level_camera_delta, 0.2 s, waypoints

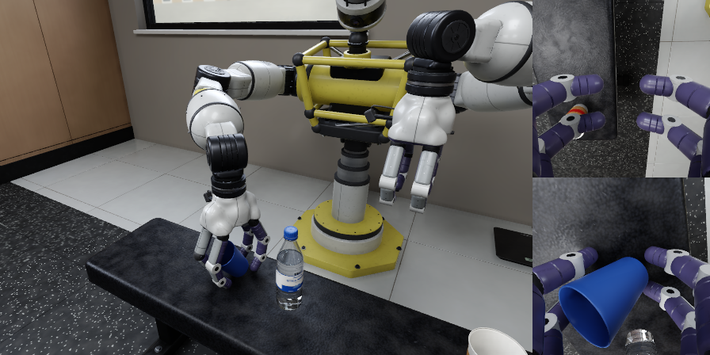R -93 606 709, 0 100 0, 73 0 68, 68, tips 30 -46 235, 29 47 235, -29 47 235, -29 -47 235. L 310 360 639, 0 100 0, 52 0 85, 46, tips 30 36 211, 29 -36 210, -29 -35 210, -29 36 211. Camera 1070, 0 43 90, 100 1 0

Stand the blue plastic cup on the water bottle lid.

R503500504500500500501t500500500i500500500m500500500r500500500 L500500500500500500501t500500501m500500500r500499500
